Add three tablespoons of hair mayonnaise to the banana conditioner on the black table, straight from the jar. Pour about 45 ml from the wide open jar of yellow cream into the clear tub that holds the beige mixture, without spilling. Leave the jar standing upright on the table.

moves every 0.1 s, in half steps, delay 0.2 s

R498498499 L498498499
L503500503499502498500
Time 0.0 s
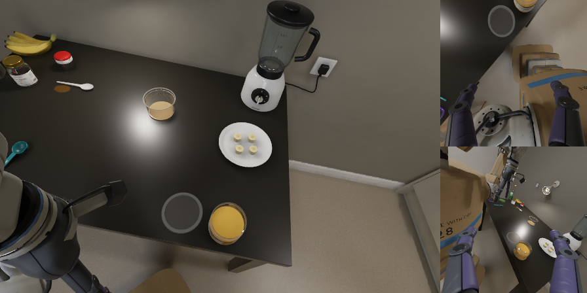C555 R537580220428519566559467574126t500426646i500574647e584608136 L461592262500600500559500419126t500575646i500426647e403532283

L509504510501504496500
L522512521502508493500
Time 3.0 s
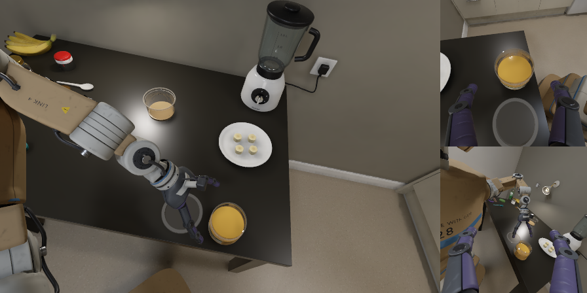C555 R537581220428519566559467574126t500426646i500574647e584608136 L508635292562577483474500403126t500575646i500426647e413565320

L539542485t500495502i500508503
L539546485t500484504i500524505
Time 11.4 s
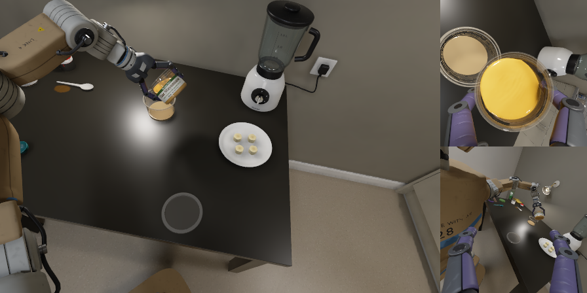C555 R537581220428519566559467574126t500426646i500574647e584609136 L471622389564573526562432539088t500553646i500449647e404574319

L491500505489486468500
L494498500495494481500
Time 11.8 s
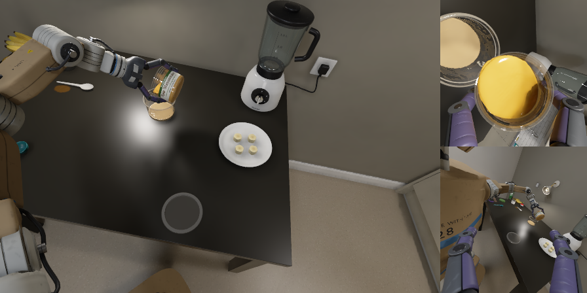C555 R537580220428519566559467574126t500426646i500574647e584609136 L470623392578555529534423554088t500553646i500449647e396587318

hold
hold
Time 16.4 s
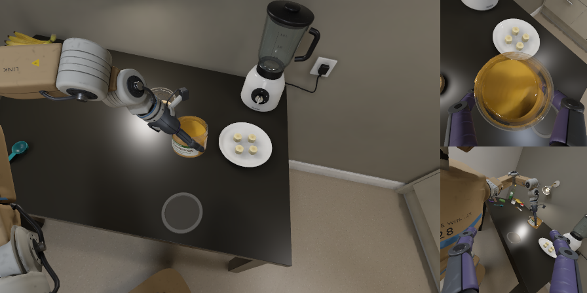C555 R537580220428519566559467574126t500426646i500574647e584608136 L493623338552583518554484418088t500554646i500449647e402565315

L534508436509536495500
L532510437509534495500
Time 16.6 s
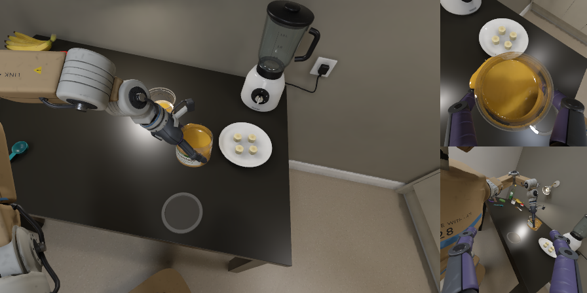C555 R537580220428519566559467574126t500426646i500574647e584608136 L497624331555582515543488410088t500554646i500449647e403564315

L532512435509534495500
L533512434509536495500e528500511
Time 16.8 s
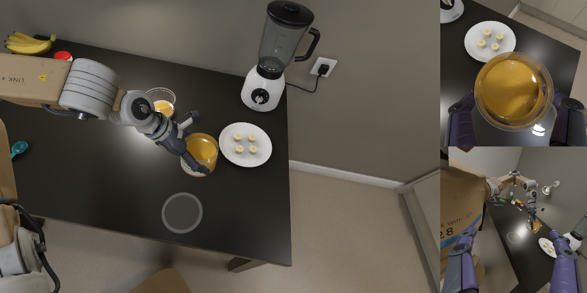C555 R537580220428519566559467574126t500426646i500574647e584608136 L501625325558581510531490405088t500554646i500449647e405563316

L533516434509536493500e532502512
L535520434507536494500
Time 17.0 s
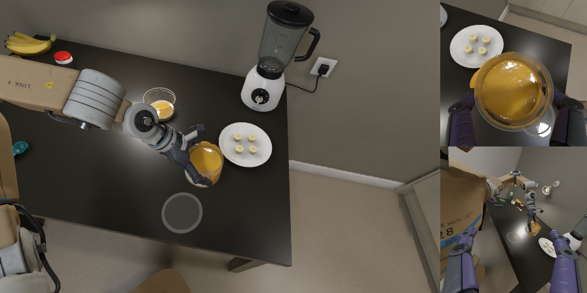C555 R537580220428519566559467574126t500426646i500574647e584608136 L505627318560580506519493402088t500554646i500449647e407562316

L537526431507536494500
L538532429505534495500
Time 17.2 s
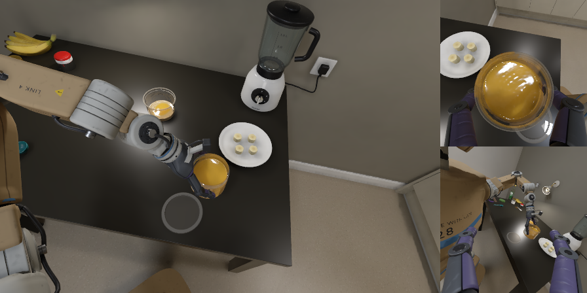C555 R537580220428519566559467574126t500426646i500574647e584608136 L509629311562579501506497400088t500554646i500449647e411562317

L538542429503532495500
L536550430501528496500
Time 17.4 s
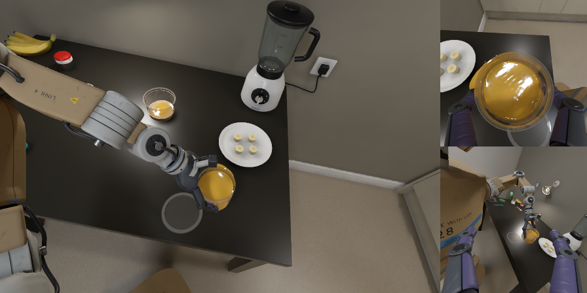C555 R537581220428519566559467574126t500426646i500574647e584608136 L513633303563578494492499400088t500554646i500449647e416560318

L529552442499520498500
L522550459499512498500
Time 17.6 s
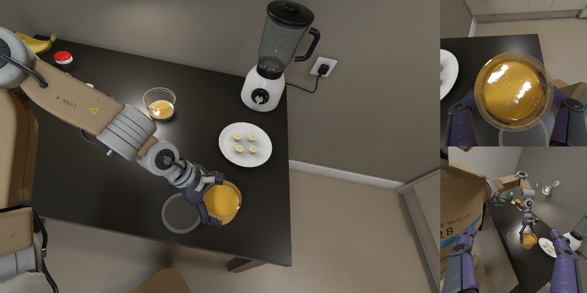C555 R537581220428519566559467574126t500426646i500574647e584608136 L517638295562577488481500402088t500554646i500449647e423560319

L512540476
L503528489
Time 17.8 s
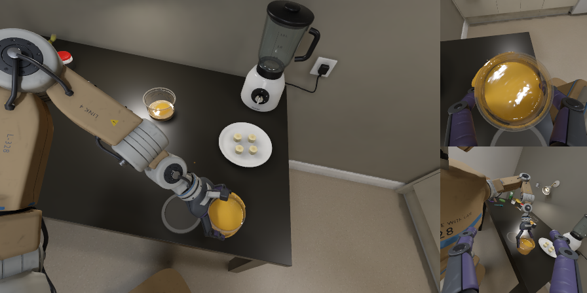C555 R538581220428519566559467574126t500426646i500574647e584608136 L520644290562577484475500403088t500554646i500449647e431561320

L499516498
L500508500
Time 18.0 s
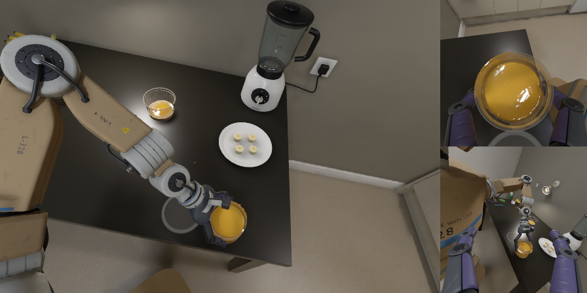C555 R538581220428519566559467574126t500426646i500574647e584608136 L522648287562577483473500404088t500554646i500449647e436563321

L500504500
hold
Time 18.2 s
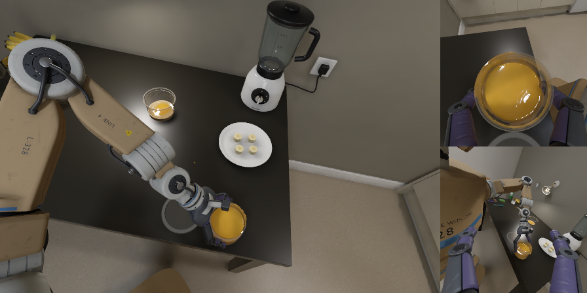C555 R537580220428519566559467574126t500426646i500574647e584608136 L522650287562576483474500404088t500554646i500449647e437565322

hold
hold
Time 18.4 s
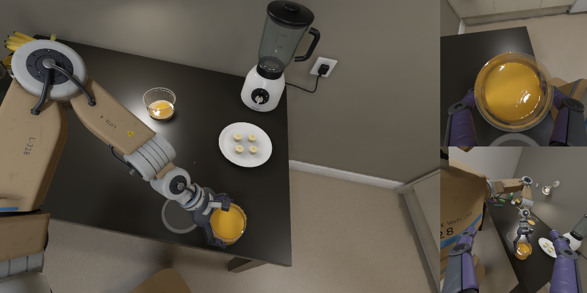C555 R538580220428519566559467574126t500426646i500574647e584608136 L522651287562576483474500404088t500554646i500449647e438565322

hold
hold
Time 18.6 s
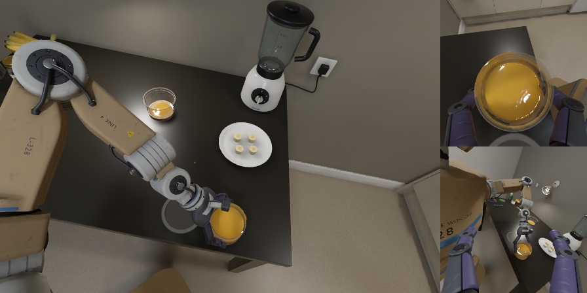C555 R538580220428519566559467574126t500426646i500574647e584608136 L522651287562576483474500404088t500554646i500449647e438565322

L496496501
hold
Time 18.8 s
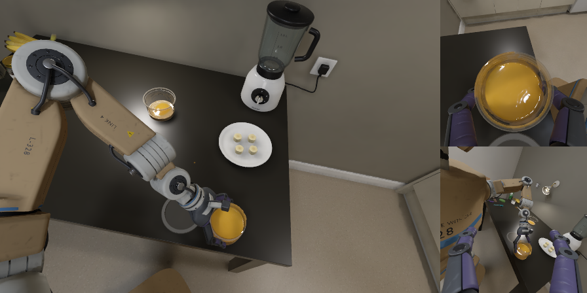C555 R538580220428519566559467574126t500426646i500574647e584608136 L522651287562576483474500404088t500554646i500449647e438565322

hold
hold
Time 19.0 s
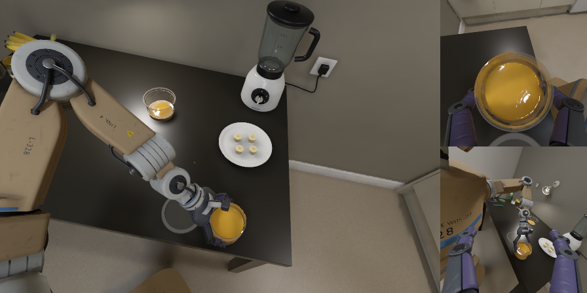C555 R538581220428519566559467574126t500426646i500574647e584608136 L522651288562576483474500404088t500554646i500449647e437565322

Lt500470497i500545491
Lt500488500i500518499
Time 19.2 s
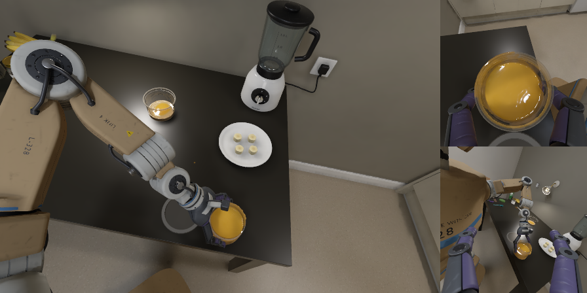C555 R537580220428519566559467574126t500426646i500574647e584608136 L522651288562576483474500404088t500554646i500449647e437565322

Lt500501500i500499500
Lt500503500i500497500
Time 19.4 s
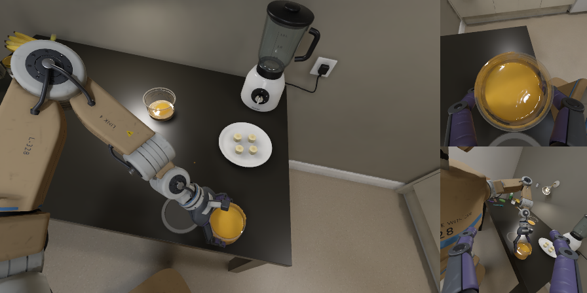C555 R537580220428519566559467574126t500426646i500574647e584608136 L522651288562576483474500404089t500554646i500449647e437565322

Lt500505500i500496500
L498498499t500509500i500491500
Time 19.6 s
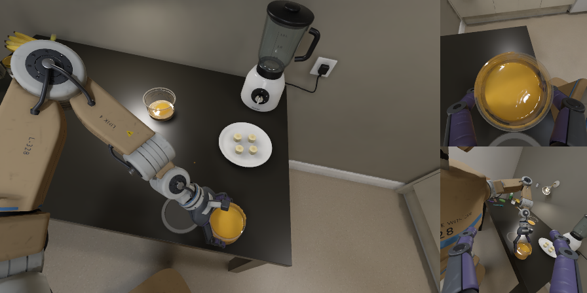C555 R537580220428519566559467574126t500426646i500574647e584608136 L522651288562576483474500404092t500555646i500447647e437565322

Lt500507500i500491500
Lt500503500i500495500
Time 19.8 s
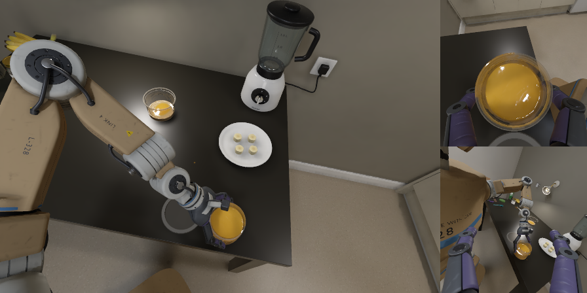C555 R537580220428519566559467574126t500426646i500574647e584608136 L522651288562576483474500404097t500558646i500445647e437565322

hold
Lt500499500i500501500
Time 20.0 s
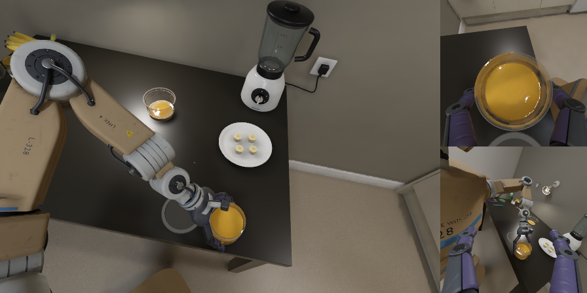C555 R537580220428519566559467574126t500426646i500574647e584608136 L522651288562576483474500404109t500564646i500438647e437565322

Lt500503500i500497500
L494490502t500508501i500488500
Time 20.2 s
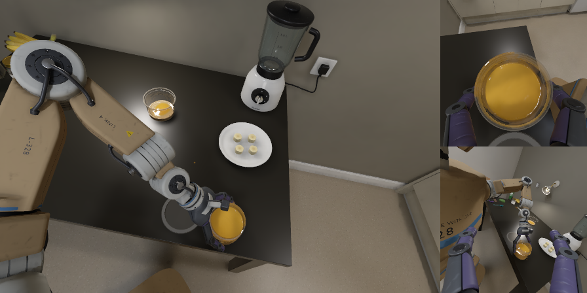C555 R538581220428519566559467574126t500426646i500574647e584608136 L522651288562576483474500404108t500563646i500438647e437565322

L488482501
L476466505t500508500
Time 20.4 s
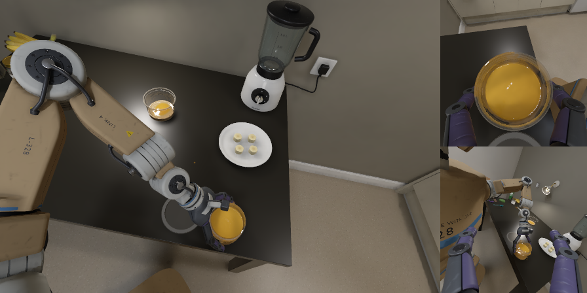C555 R538581220428519566559467574126t500426646i500574647e584608136 L522651288562576483474500404111t500565646i500437647e437565322

L465452508
L454432513t500503499
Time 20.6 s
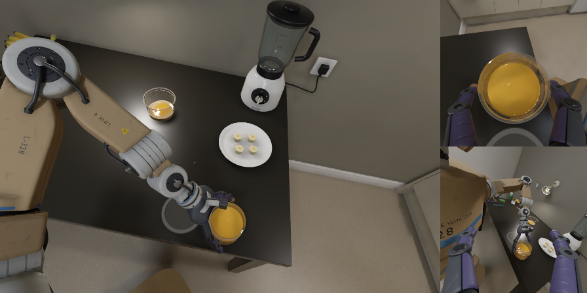C555 R538581220428519566559467574126t500426646i500574647e584608136 L520649288562576483474500403126t500571647i500427647e435565322

L449420512e413490485
L455416511
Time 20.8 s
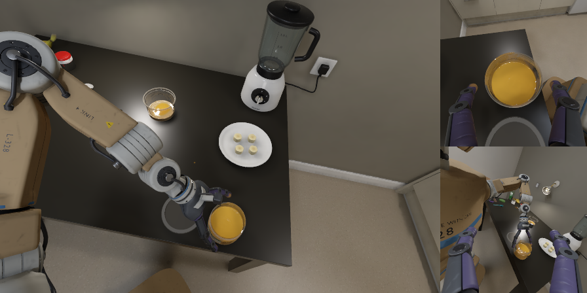C555 R537580220428519566559467574126t500426646i500574647e584608136 L516643289562576483474500404126t500574646i500426647e429563321

L463420508
L476438505
